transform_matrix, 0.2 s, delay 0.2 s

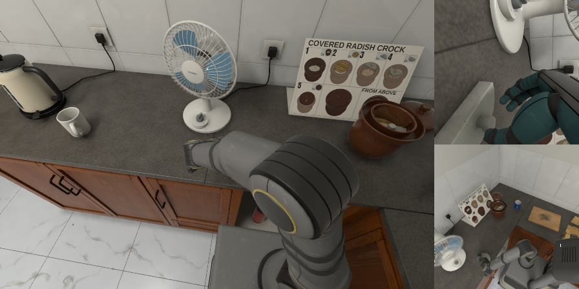R 400 177 66, 8 -57 -82, 99 14 0, 36, tips 13 16 104, 18 64 105, 4 64 105. Base. Camera 12 170 643, 59 9 -80, 15 -99 0
matrix: -0.119 0.990 0.081 0.400 0.808 0.144 -0.572 0.177 -0.577 -0.002 -0.817 0.066; gripper: 0.036; thumb: 0.013 0.016 0.104; index: 0.018 0.064 0.105; middle: 0.004 0.064 0.105
base: 0.000 0.000 0.000

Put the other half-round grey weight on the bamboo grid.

matrix: -0.120 0.989 0.082 0.402 0.809 0.145 -0.570 0.161 -0.576 -0.002 -0.817 0.042; gripper: 0.029; thumb: 0.013 0.022 0.103; index: 0.018 0.060 0.105; middle: 0.004 0.061 0.105
